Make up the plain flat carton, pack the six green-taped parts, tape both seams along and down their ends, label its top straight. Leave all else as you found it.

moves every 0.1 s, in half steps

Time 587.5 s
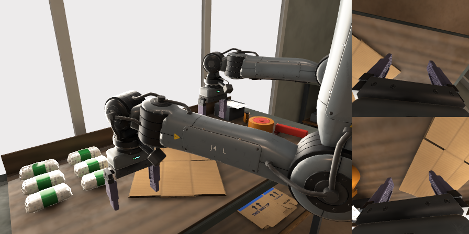C521 R534583458500600500419500441094e611530412 L475593361500600500419500441094e552546314

hold
R500496500 L500496500
R500486500e500486500 L500486500e500486500
R500472500e500468500 L500470500e500468500
R500458500e500458500 L500458500e500458500
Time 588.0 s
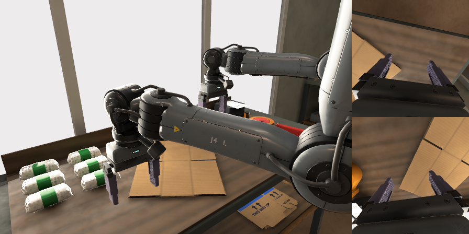C521 R534578458500600500419500441094e611526412 L475588361500600500419500441094e552542314

R500450500e500458500 L500450500e500458500
R500450500e500458500 L500452500e499458501
R500454500e500458500 L499456501e499458501
R500458500e500458500 L500458500e500458500
R500458500e500458500 L500458500e499458499
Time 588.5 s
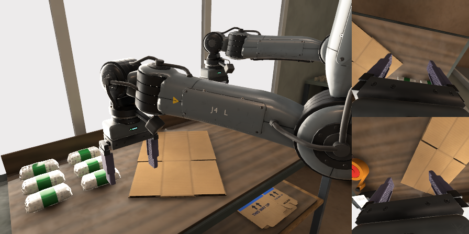C521 R534565458500600500419500441094e611515412 L475575361500600500419500441094e552531314

R500460500e500458500 L500460500e500458500
R500460500e500458500 L500460500e500458500
R500460500e500458500 L500460500e500458500
R500458500e500458500 L500458500e500458500
R500464500e500458500 L500464500e500458500
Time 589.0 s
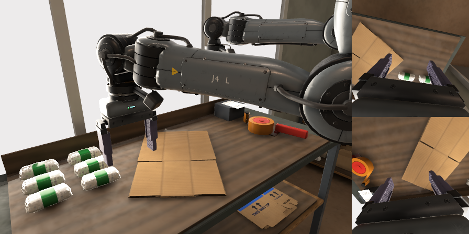C521 R534553458500600500419500441094e611503412 L475563361500600500419500441094e552519314

R500476500e501462501 L500476500e503462500
R500490500 L501490499
hold
hold
hold
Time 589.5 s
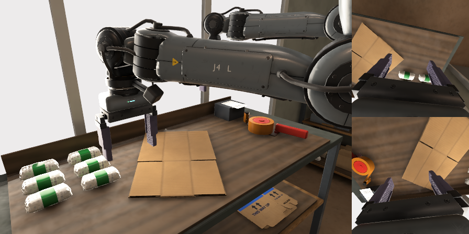C521 R534552458500600500419500441094e611498412 L475561361500600500419500441094e552514314

hold
hold
B501498504
B503493512
B505487522
B508482531
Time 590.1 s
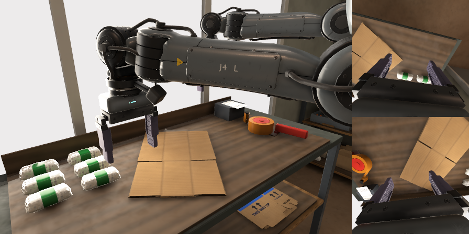C521 R530551457500600500422500437094e611498414 L476561358500600500422500437094e555514315

B510477540
B512473548
B514468555
B516465562
B518462567
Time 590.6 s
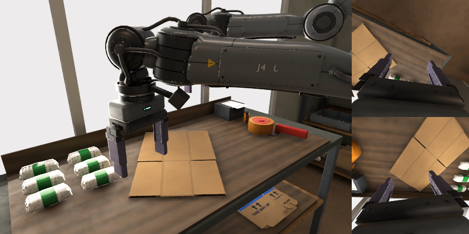C521 R517551455500600500437500423094e604498429 L484561347500600500437500423094e569514320

B520460572
B520458575
B521456578
B521456579
B522456579
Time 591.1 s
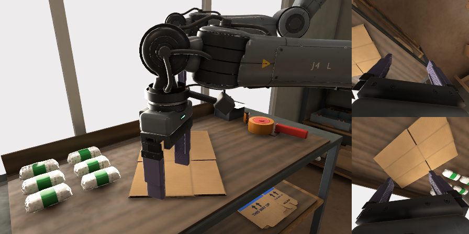C521 R498551447500600500462500407094e590498447 L499561334500600500462500407094e587514333

B521456578
B521457576
L500500500 B520459573
B519461569
B517464564
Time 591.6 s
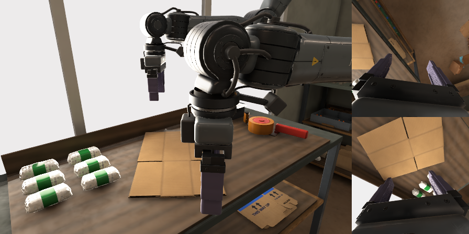C521 R483551434500600500490500401094e571498460 L515561326500600500489500401094e601514350

B515468558
B512472550
B510476542
B508481534
B506486525
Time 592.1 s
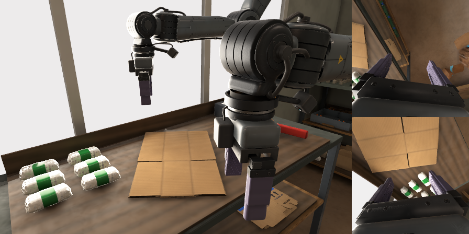C521 R476551425500600500507500400094e557498466 L526561324500600500506500400094e607514363

B504491516
R500500500
hold
hold
hold
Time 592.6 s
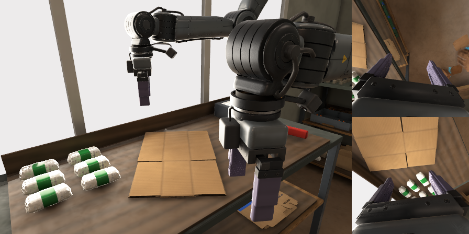C521 R476551424500600500508500400094e555498466 L528561323500600500508500400094e608514365

hold
hold
R497500503500502503500
R493500507501506504500
R489500514501510507500
R482498519500514511500
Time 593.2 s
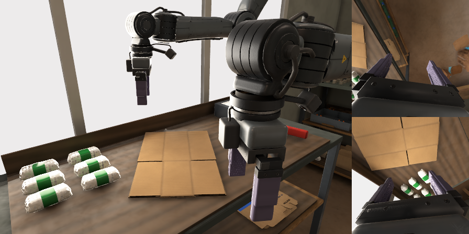C521 R474551426496600501503501400094e555499468 L528561323500600500508500400094e608514365

R479498524500516517500
R475498526500518520500e498508537
R471496527497520523500e495506545
R464494529495518528500e494506555
R461496526492512534500e492504571
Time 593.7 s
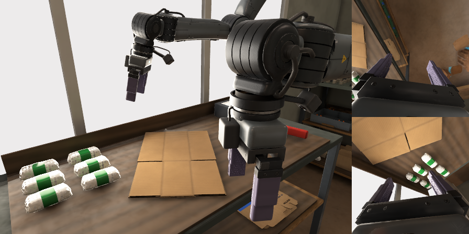C521 R465550433473596501486497401094e555501479 L528561323500600500508500400094e608514365

R462502522489502534500e485496584
R469512517489490531500e480488589
R483526517490480524500e477480595
R505542524490476513500e480472595
R523556539490474504500e483464595
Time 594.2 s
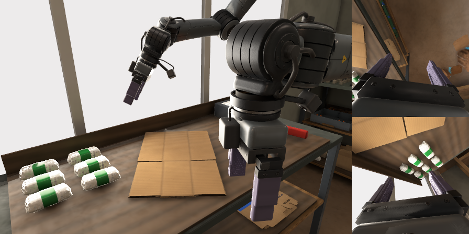C521 R461557439454588487501486401094e550497504 L528561323500600500508500400094e608514365

R544568557490474493500e487460596
R563576578491478483500e494456592
R576576594493484476500e500454586
R586570604494490472500e501454579
R590560608497496469500e505456572
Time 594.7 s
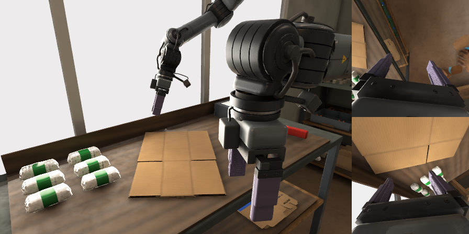C521 R481577463474593475512477403094e549485529 L528561323500600500508500400094e608514365

R590548608498500467500e508458561
R586536601498502467500e509462551
R575526587498504473500e510468541
R560518570500506477500e510476532
R546510550500504483500e506482523
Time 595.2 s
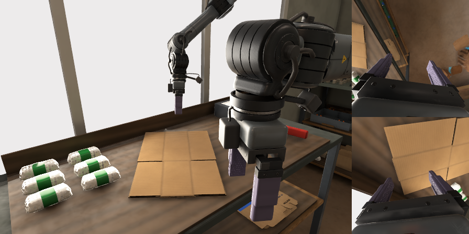C521 R502585487497597474502474403094e552476542 L528561323500600500508500400094e608514365

R529506531501502490500e504488513
R510502513
R500502500499500499500
R499500499
R500500500500500500500
hold
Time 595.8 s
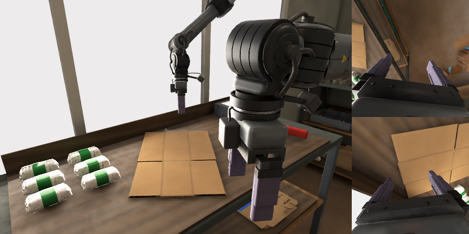C521 R505586490500597474501474403094e552474544 L528561323500600500508500400094e608514365

L497498500
L489496503499502501500
L477492509496504504500
L465486513494508506500
L451480519492510509500
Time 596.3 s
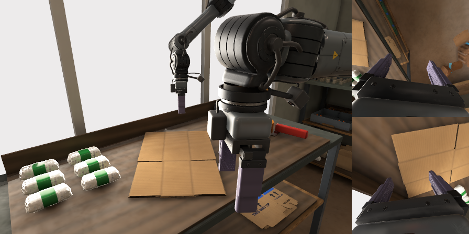C521 R505586490500597474501474403094e552474544 L522559325497600497504497400094e607514363

L438476526492512511500
L430472535490514513500e474500489
L423466545487518516500e473498488
L419460555487520519500
L417458565489522520500
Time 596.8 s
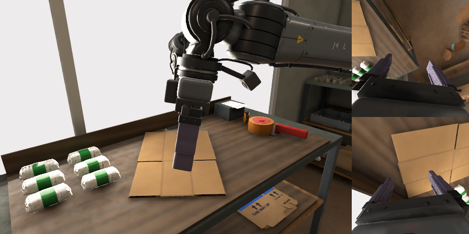C521 R504586490500597474501474403094e552474544 L501550338481597487489485402094e600513358

L416458577488526521500
L420458590488528521500
L430460600490530521500
L442466611493532521500e462488476
L459476619492534520500e459484471
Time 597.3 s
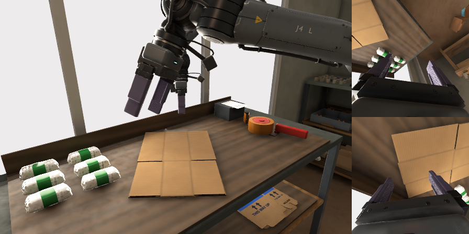C521 R504586490500597474501474403094e552474544 L482539365458590486467470410094e590510350

L479488619493536516500e463482466
L499502622497538511500e466480469
L517516617499538507500e464478468
L534532609500536503500e464478468
L548546600503532497500e463476472
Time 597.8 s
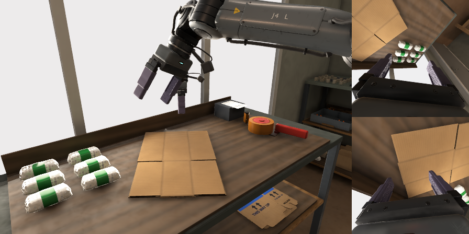C521 R505586490500597474501474403094e552474544 L486543396449586499441464428094e579504340

L556554591508524491500e459474479
L558558584515516487500e455472486
L556560577520508483500e450470491
L552558570522498480500e446466498
L546556559522490477500e443462503
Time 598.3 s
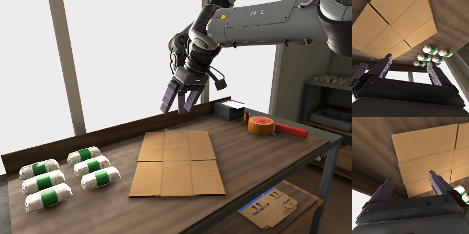C521 R504586490500597474501474403094e552474544 L501559418461591516432484428094e566496336

L541556543521486476500e443460506
L538556524517482474500e445458505
L533556504512480473500e448458505
L525552483507478473500e452456506
L519548466503474475500e456454505
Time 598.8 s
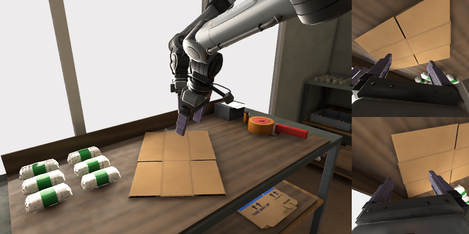C521 R504586490500597474501474403094e552474544 L510575419480596521447507416094e552484338

L512544450498472476500e459454505
L506540439496472479500e463456503
L499532432493472482500e467458502
L494524427491472483500e470460502
L489518425490472485500e476462502
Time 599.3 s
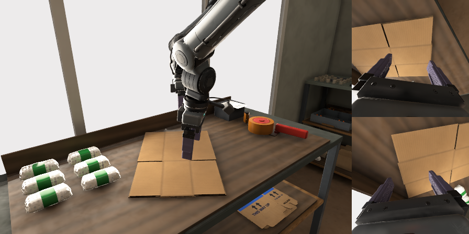C521 R505586490500597474501474403094e552474544 L510584401493599512473509404094e542472338

L488512427490472487500e479464502
L488508432490476490500e482468502
L485504438490478493500e484472502
L485500446491480494500e487476502
L488498455493484496500e492480500
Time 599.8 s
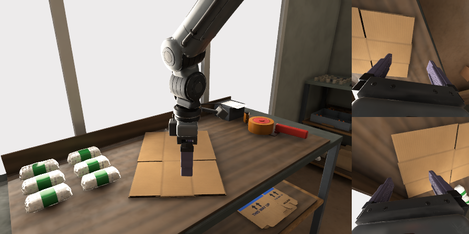C521 R504586490500597474501474403094e552474544 L506585384499600502496502400094e538464338

L493500465494488497500e493484501
L493500476496492499500e496486499
L496498487
hold
L500500500
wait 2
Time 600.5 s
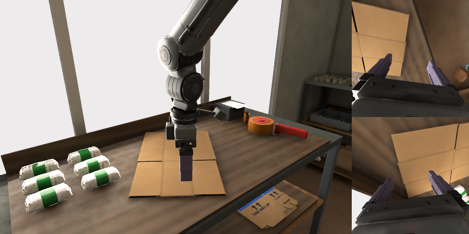C521 R504586490500597474501474403094e552474544 L505585379500600500500500400094e537462338

R499508499500500500466 L499508501500500500460
R500516497 L500518503500500500460e507520507
R501526496 L501530504500500500460e513532510
R500534497 L501540501
R501538496 L500542503
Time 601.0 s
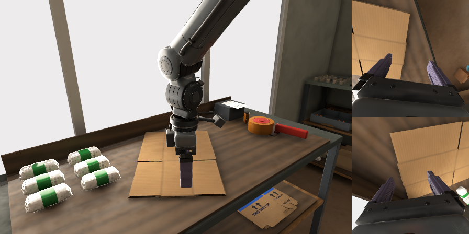C521 R504591489500597474501474403080e552477541 L505591379500600500501500400094e538468341

R501538496 L500540506
R500538497 L500540506
R500538497501502501500 L500542506
R500536497 L500542503500498500460
R500536497 L500540503500498500460
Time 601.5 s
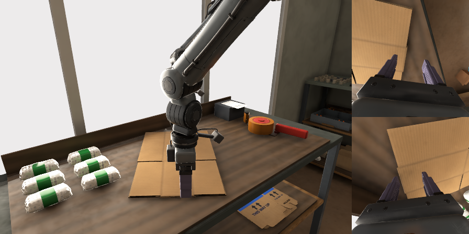C521 R505602488500597474500474403060e551483534 L505603381500600500501500400060e541476349

R499534499 L500538503500500500460
R500530500 L500536500500500500460
R500524500 L500528500500500500469
R500516500 L499520501
R500510500 L500512500
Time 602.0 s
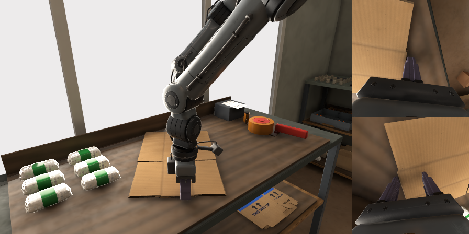C521 R504609488500597474500474403060e550487528 L505611381500600500501500400000e545483358

R500508500 L501508501
R500504494 L499504504
R500500492 L499502510
R500492492
R500480492 L501500504
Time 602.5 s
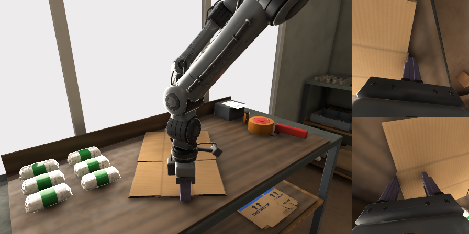C521 R504610487500597475500475403061e550487527 L505613382500600500501500400000e545484360

R500460489e497478528
R498442487e496470538 L501500504
R498430479
R500422466 L500500503
R501420453
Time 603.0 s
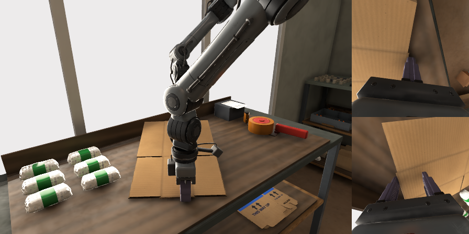C521 R505594485500597476500476403062e551480537 L505613381500600499501499400000e545484360

R499420441 L500498508506500500500
R499426429 L500494514516500501500
R500436417 L500490523528502503500
R502446407490498499507e476496479 L499486533540502505500e502486435
R502454398e474500472 L498484542545502508500
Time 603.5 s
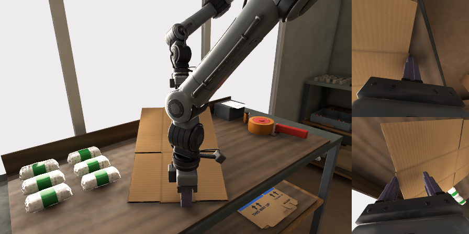C521 R504576474500598481500481402065e547475538 L505613376499600509502509400000e546483349

R500464391 L498482554550504507500
R503476385 L496484561552504506500
R502486435497502500510 L499496504538500507500
R501488439 L500498500531502505500
R499494449499500501489 L497498500527502504500
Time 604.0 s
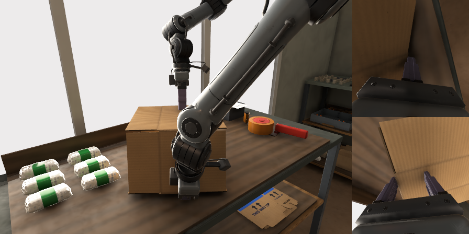C521 R505569451500597475500475403071e541477528 L505611382494590544498544410000e551485340

R500498458 L500498500521502501500
R500506466 L501498499514500500500
R500510472 L500498500507500501500
R501512487
hold
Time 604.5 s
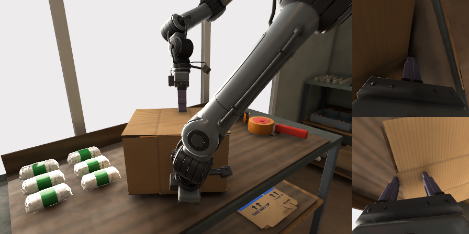C521 R504568442500596473501473404063e539479523 L505611382494584554497554416000e554488341

hold
hold
hold
L513492481
L528484457
R501512493506500500500 L546478430
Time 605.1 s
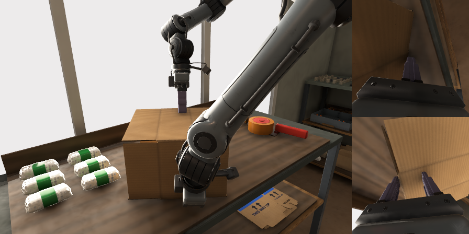C521 R505569442500596473501473404060e539479523 L509608376493584554497554416000e555485334

R501508479508500500500 L557474416500500500510e529460405
R501510465514500500500 L568476421494498506509e540456402
R501512453521500501500 L577478438489496514525e555458403
R501520442525502500500 L590484465479492524500e568462413
R501526436528502500500 L596486482472488531540
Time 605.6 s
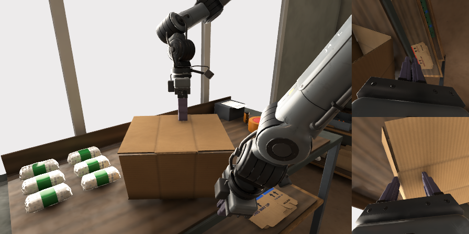C521 R505570428500599487501487401060e534480505 L530602359479588542495542410008e568474308

R501530442527500501500 L591486499472488534536
R501534450524500501500 L575484506473490533535
R500532463 L553484518478490526500
R500524472 L531486525482490521500
R499510493503500500500 L512486537485494519500e503528520
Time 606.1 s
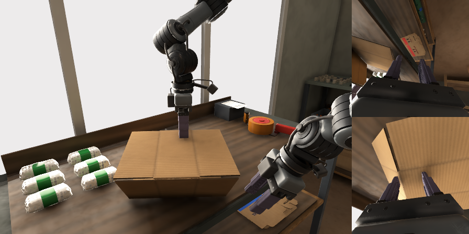C521 R505577416500600500501500400060e533481479 L545598363453586520495520402045e582477301

R500494514e493492510 L503486540485494516500e493530527
R499480535497500500500 L493486544487494516500e490532530
R498474551492500500500 L491488547490496513500
R499476564486500500500 L488486547490496513500
R498480571480500500500 L486486545489496511500
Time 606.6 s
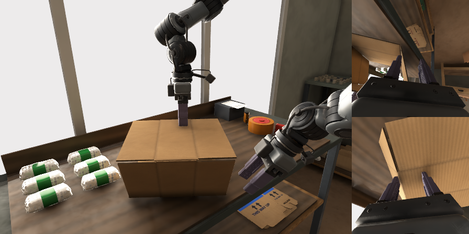C521 R505571427500600491501491400060e531480495 L543594375442581508498508400045e580485310

R499488575477500500500 L488486547489496511500
R499494572479500499500 L488486544490496513500
R501502559483500500500 L492490534492496511500e484528545
R501506545489500500500 L492494523493496507500
R502506530 L494496511
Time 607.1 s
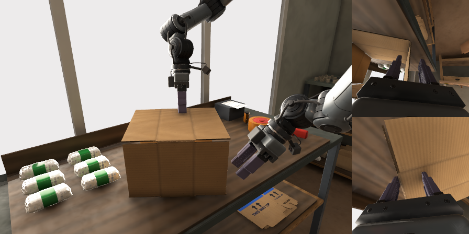C521 R504568443500597474501474403060e539479521 L540591385435576500501500400045e577493321

R502506516
R501508504
hold
hold
L492510500
L482522502
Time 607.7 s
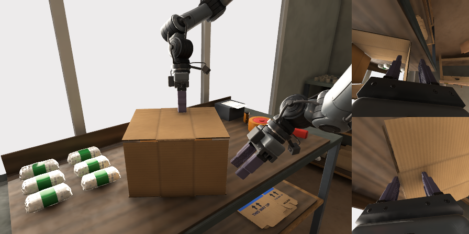C521 R504569444500596474501474404060e539479523 L539592384435576499501500400045e576493322

L472534503
L465544502
L462546502
L465540502500500500460
L473532499500500500460e493508521
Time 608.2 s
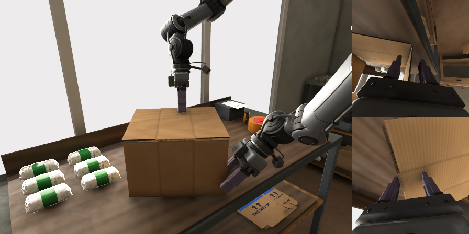C521 R504569444500596474501474404060e539479523 L530603385434576499501500400045e577497327

L483524497500500500460
L490512499
L500504500500500500460
hold
R503504503
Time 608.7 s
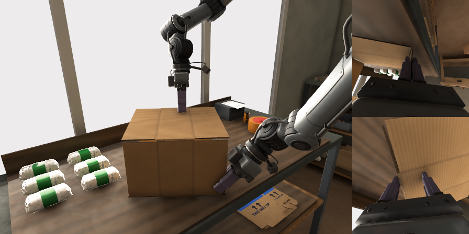C521 R504569444500596474501474404060e540479523 L527606385434575499501500400007e576498330

R506490503
R513472504501500501497e497486514
R531460505503502508500e506484531
R557464511506502517493
R586484512509502525500
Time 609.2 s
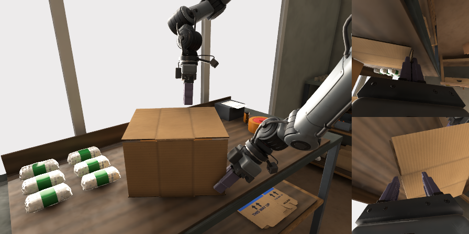C521 R512561446494597476501476403060e542477530 L527606385434575499501500400006e576498330

R603498512512504534489
R612506509513506535500
R603508506510504535497e538520518
R575518506510502530500e503496508
R545526508509504523500e464478485
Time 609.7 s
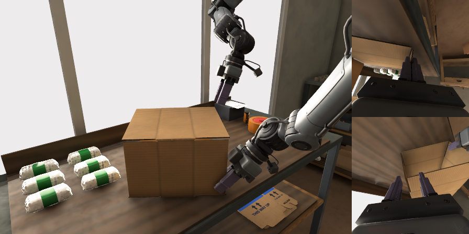C521 R539563448463592487504488401046e551481536 L527606385434575499501500400006e576498330

R528530505507504521500e437472458
R516550507507504521500e423478422
R502574510509504523500e427492389
R487586510509502525500e453514379
R483594509509502525500e487536390
